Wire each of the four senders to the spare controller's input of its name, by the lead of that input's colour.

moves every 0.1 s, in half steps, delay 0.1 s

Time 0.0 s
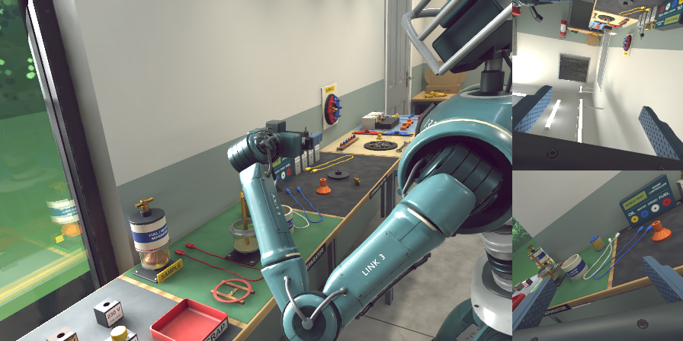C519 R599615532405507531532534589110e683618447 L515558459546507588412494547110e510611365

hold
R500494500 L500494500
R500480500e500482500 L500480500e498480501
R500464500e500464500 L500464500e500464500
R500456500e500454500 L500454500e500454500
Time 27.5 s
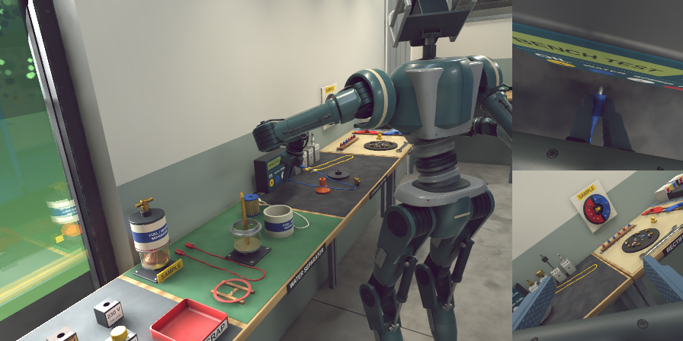C519 R686605640442507581578534553110e705607522 L514642614471594518555500583013e501576536

L488498503
L489498505
L489500505
L489500505
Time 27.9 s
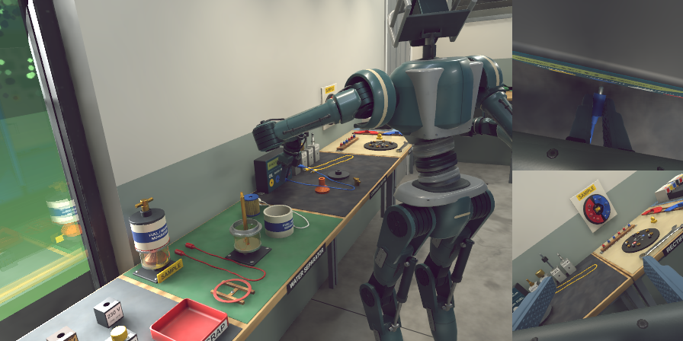C519 R686605640442507581578534553110e705607522 L512642615471594518555500583013e501576536

L490500507
L490500507
L490500507
L488500508501498502500
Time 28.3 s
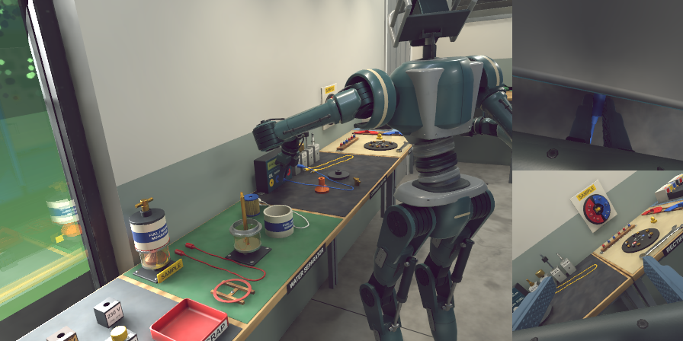C519 R686605640442507581578534553110e705607522 L510642616472594518555500583013e501576537

L484500511
L480500512
L478500512
L477500515
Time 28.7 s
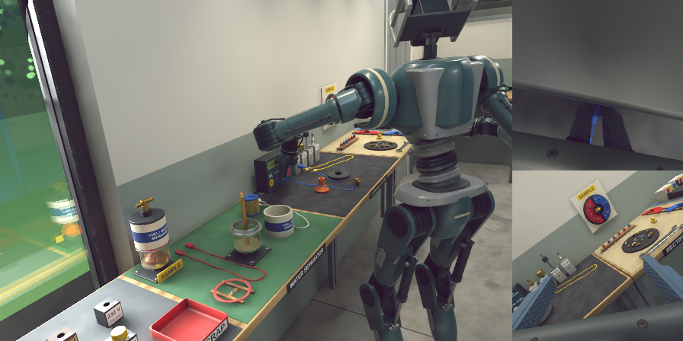C519 R687605640442507581578534553110e705607522 L509642616472595517555501584013e501576537

L474500518
L474500518
L498502501500500500500
hold
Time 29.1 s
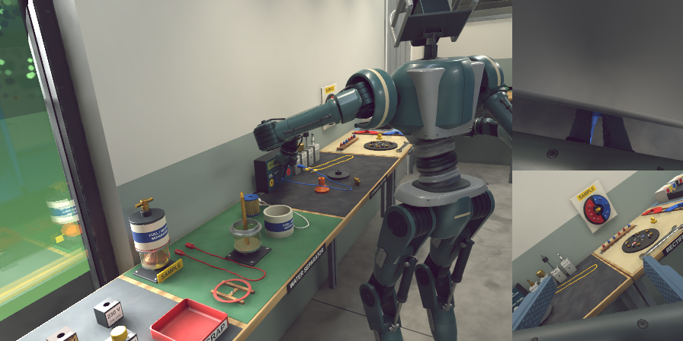C519 R687605639442507581578534553110e705607522 L509642617471594518554501584013e501576538

L500500500
hold
hold
hold
L503500497500500500500
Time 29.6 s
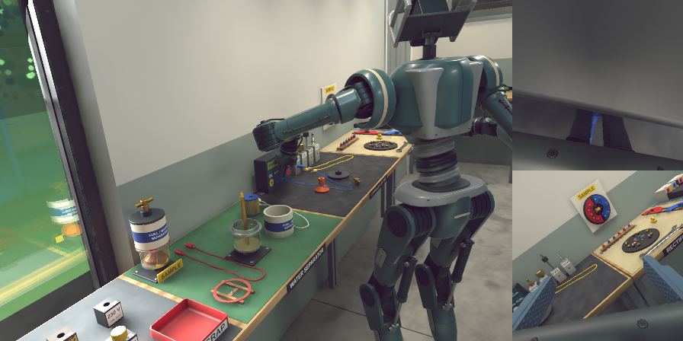C519 R686605640442507581578534553110e705607522 L509642617471594518554501584013e501576537

L505500496
L507500494
hold
hold
L502498499500500500500
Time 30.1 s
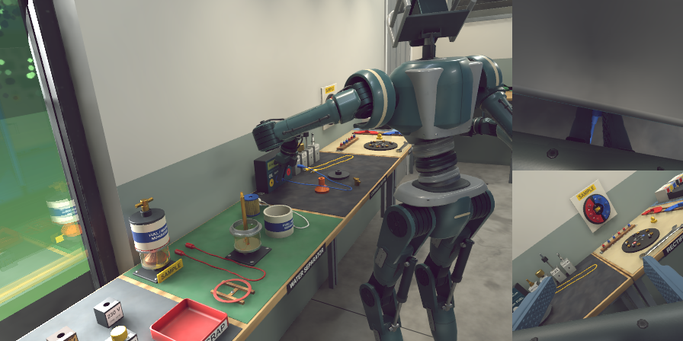C519 R686605640442507581578534553110e705607522 L509642617471594519554501584013e501576537

hold
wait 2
L500500500
hold
hold
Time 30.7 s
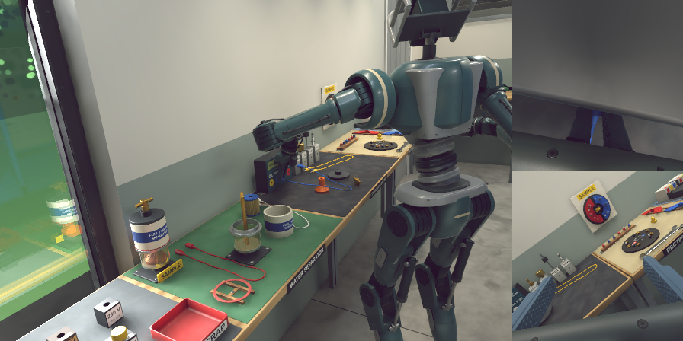C519 R686605640442507581578534553110e705607522 L509642617471594519554501584013e501576537

hold
L500500500500500500518
hold
hold
hold
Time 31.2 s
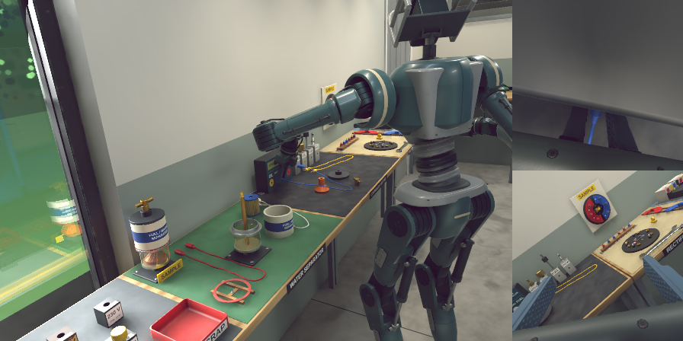C519 R686605640442507581578534553110e705607522 L509642617471594519554501584027e501576537

hold
hold
L504496499
L513482496500494500500
L524466496500486500500
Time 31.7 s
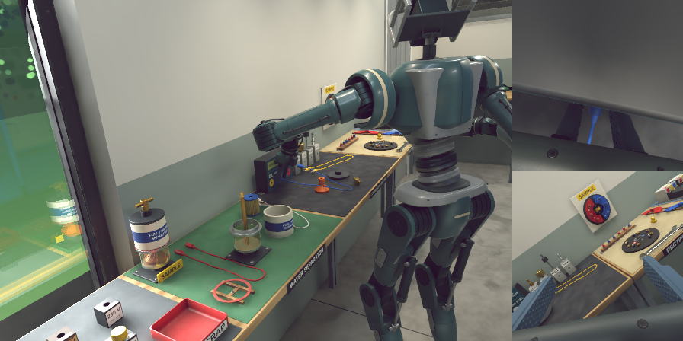C519 R686605640442507581578534553110e705607522 L509641617471594518554501584031e501576537

L534452501499478498500
L539450512501472498500
L546456525502466499500
L549466536500462500500
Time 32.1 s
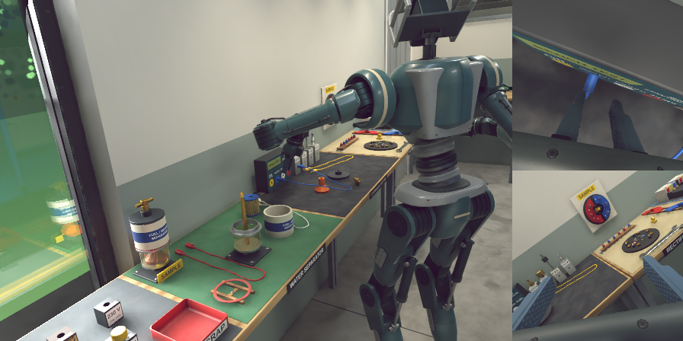C519 R686605640442507581578534553110e705607522 L516632618469594514539499592031e501576541

L552478546500462500500
L550490553502462499500
L550498555502462499500e539516589
L551500556502462499500e539500589
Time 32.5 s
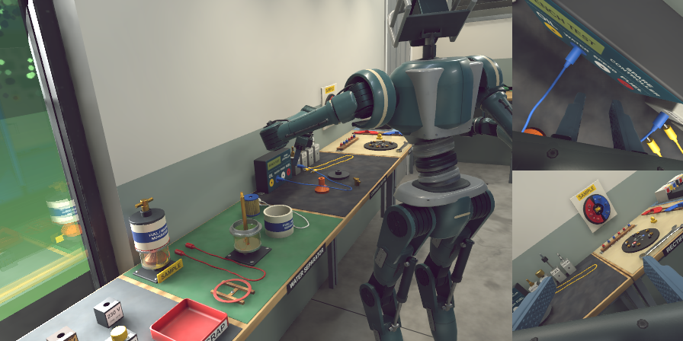C519 R686605640442507581578534553110e705607522 L527628628467594506512498599031e506582558

L553500558501462502500e541486588
L553500558502462501500e544476585
L551500558502462499500e548470582
L551502556502462499500e550468575
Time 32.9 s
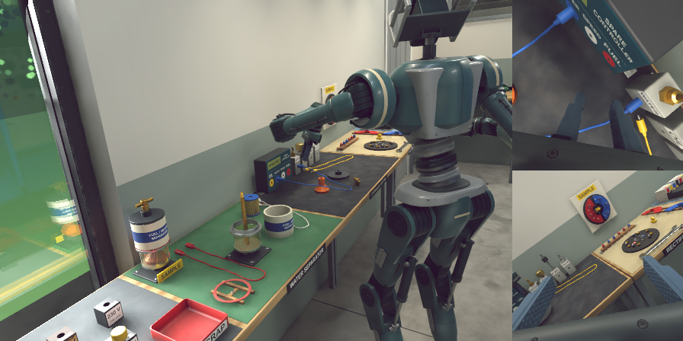C519 R686605640442507581578534553110e705607522 L538628640466594497485498599031e515580576

L551502556502462499500e555470572
L548502555502464501500e561482564
L544512552502464501500e565496555
L538526546502466499500
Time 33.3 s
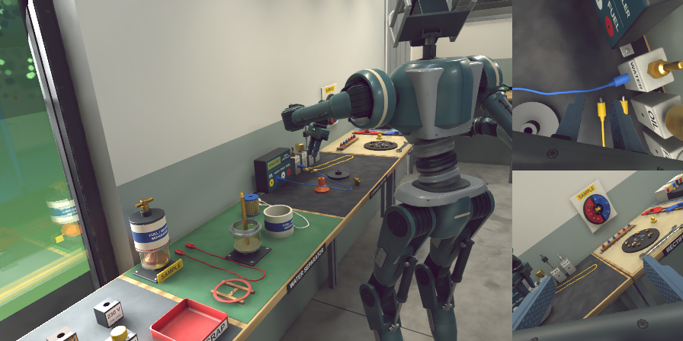C519 R686605640442507581578534553110e705607522 L548629652467594488459497591031e527574592

L526544534502470499500
L515554523502474501500
L504548513502482501500
L500534508502490499500
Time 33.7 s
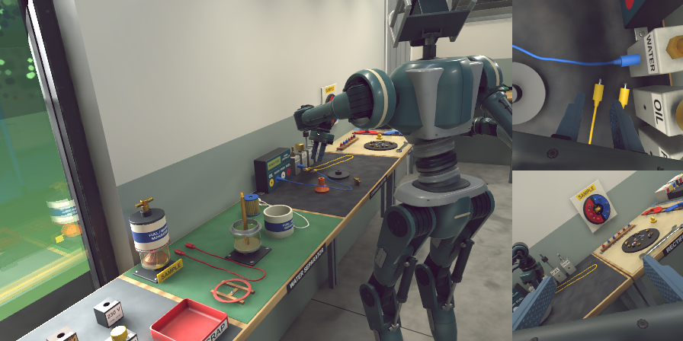C519 R686605640442507581578534553110e705607522 L553638658470594483440496580031e539577599

L499518502
hold
hold
L500500500
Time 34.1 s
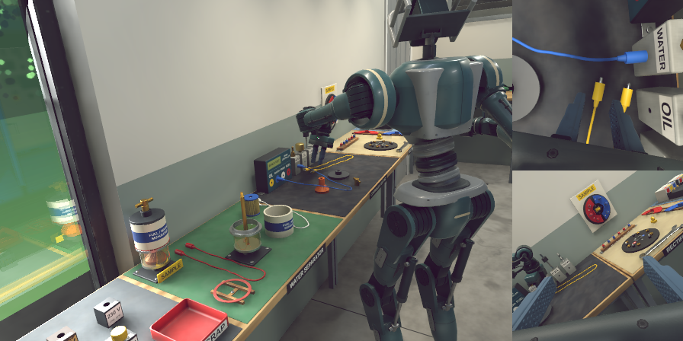C519 R686605640442507581578534553110e705607522 L553641659471594482438495578031e541579600

L498504501
L496516499500498500500
L491530496
L488536495498498501500
L488534495
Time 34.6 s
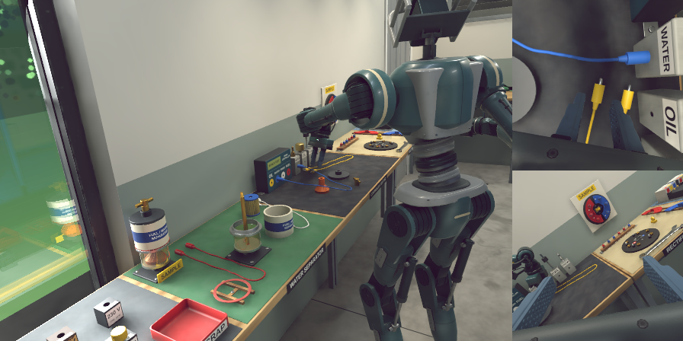C519 R686605640442507581578534553110e705607522 L552644658471594482437495578031e541580599

L493524496
L495516497
L498508499
L499504498
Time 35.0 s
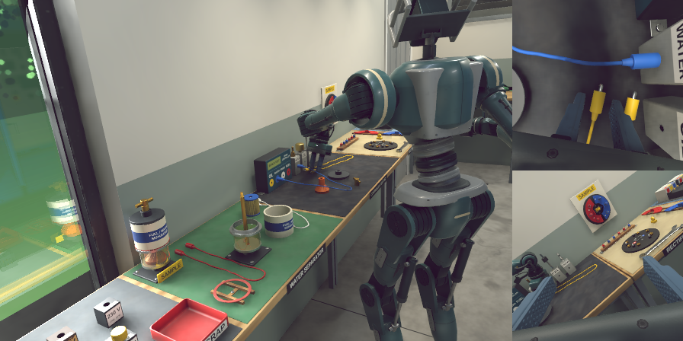C519 R686605640442507581578534553110e705607522 L550650658471594481437496577031e542582599

L500500500500500500468
hold
L500500500
hold
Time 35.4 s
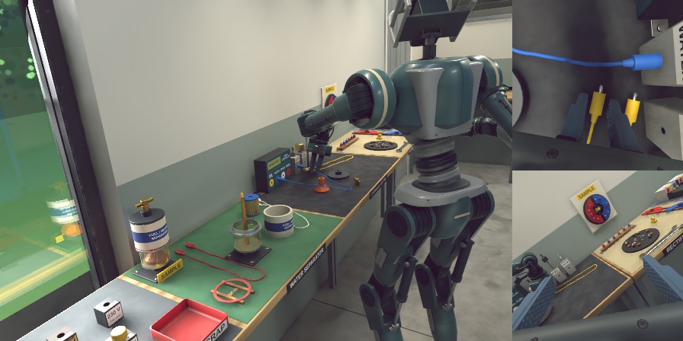C519 R686605640442507581578534553110e705607522 L550650657471594481437496577021e542582599

hold
hold
hold
L510492497
L523480494
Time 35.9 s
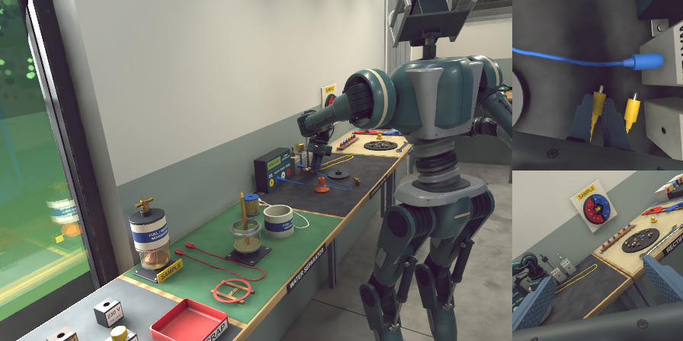C519 R686605640442507581578534553110e705607522 L550650657471594481437496577013e542582599

L544464488500502500500
L562450483500504500500
L575438477500506500500
L579428472500508500500e499464513
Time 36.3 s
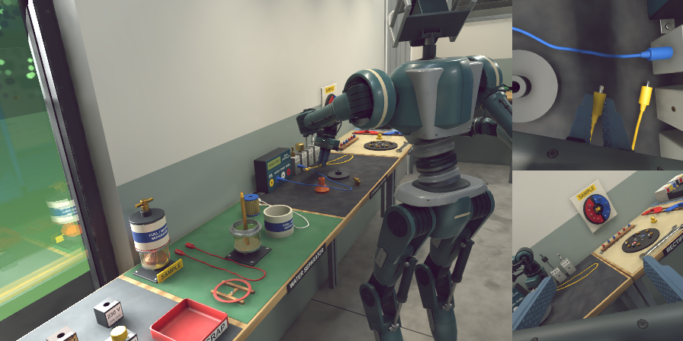C519 R686605640442507581578534553110e705607522 L560642655470594482439495579013e541581599

L557426457499512498500e477442506
L518428437498518499500e448424492
L470446423498522499500e424418471
L434466421498524499500e412420452
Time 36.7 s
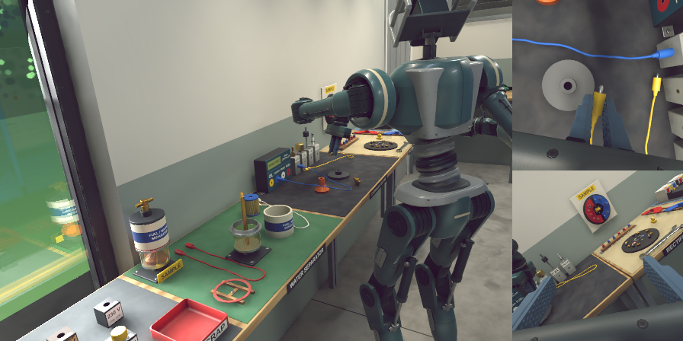C519 R686605640442507581578534553110e705607522 L569627645469594486448495585013e536570600

L413480426496522499500e412446435
L406486429496522499500e414472420
L404488431498524499500e420478412
L404488431498524501500e425484402
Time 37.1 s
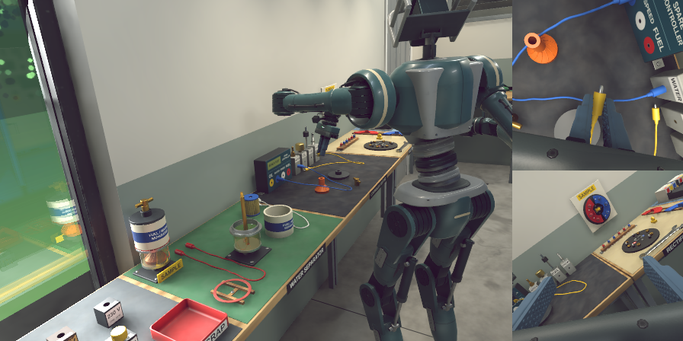C519 R686605640442507581578534553110e705607522 L552623629467594490462497593013e518558587

L407486432498522501500e434486398
L405486433498522501500e443486391
L407488432498524501500e450484379
L409488432500524500500
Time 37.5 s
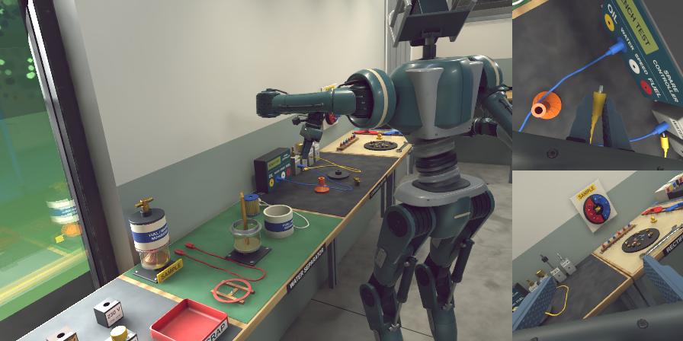C519 R686605640442507581578534553110e705607522 L532620615466594495479497598013e504555565

L410490431498528501500
L415492432498534501500
L427494439498538501500
L442496450498540501500
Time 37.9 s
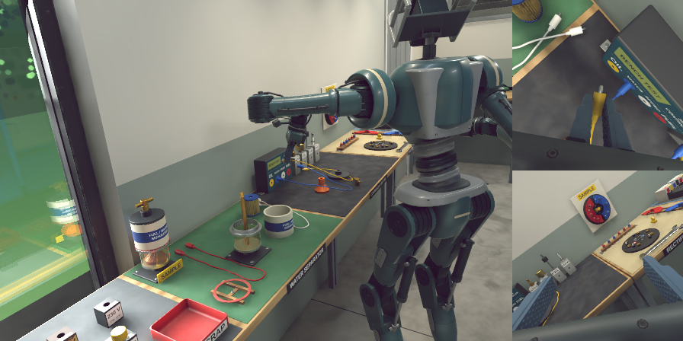C519 R686605640442507581578534553110e705607522 L514618601466594502501498600013e498554538

L461500463498540501500
L476506473498540501500
L487516485498540501500
L492530494498538501500
